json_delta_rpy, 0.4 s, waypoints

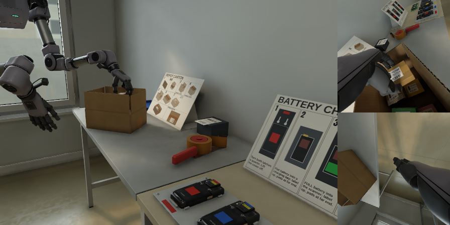R 443 -109 192, -36 92 -14, 13 -10 -99, 30, tips 56 104 74, 30 143 97, 5 154 102, -20 144 97, -44 122 85. L 573 232 184, -1 -10 -100, -100 -4 1, 47, tips 15 -16 124, 23 -78 125, 5 -78 125, -12 -42 56, -28 -39 51. Base. Camera 1283 -845 434, -36 89 -26, 93 38 1

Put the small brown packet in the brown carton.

{"right": {"position": {"x": 0.1, "y": -0.1, "z": 0.0}, "thumb": {"thumb_x": 0.7, "thumb_y": 0.5, "thumb_z": 0.1}, "index": {"index_x": 0.0, "index_y": 0.0, "index_z": -0.1}, "middle": {"middle_x": 0.0, "middle_y": 0.0, "middle_z": -0.1}, "little": {"little_x": -0.2, "little_y": -0.1, "little_z": -0.1}}, "left": {"position": {"x": 1.1, "y": -5.5, "z": -90.9}, "rotation": {"roll": -6.2, "pitch": 11.4, "yaw": -2.1}, "grip": 0.34, "thumb": {"thumb_x": 1.7, "thumb_y": -17.2, "thumb_z": -3.0}, "index": {"index_x": -0.9, "index_y": 9.4, "index_z": -1.1}, "middle": {"middle_x": 0.0, "middle_y": 9.4, "middle_z": -2.0}, "ring": {"ring_x": 0.2, "ring_y": 0.3, "ring_z": -0.1}, "little": {"little_x": 0.3, "little_y": 0.4, "little_z": 0.4}}}
